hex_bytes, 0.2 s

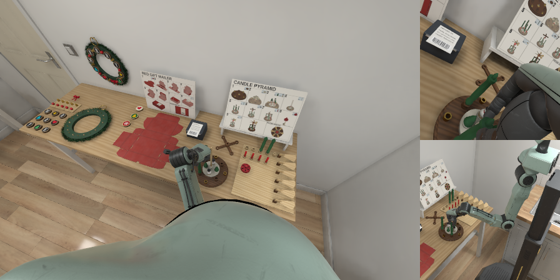R -57 760 428, 0 100 0, 55 0 84, 6, tips 20 38 148, 21 71 150, 8 54 75, -13 52 67. Base. Camera 936, 0 80 60, 100 0 0

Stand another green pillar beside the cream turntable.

7FF7FF7F8800800800FFF7E47858277E786582E800800800800800800800800800
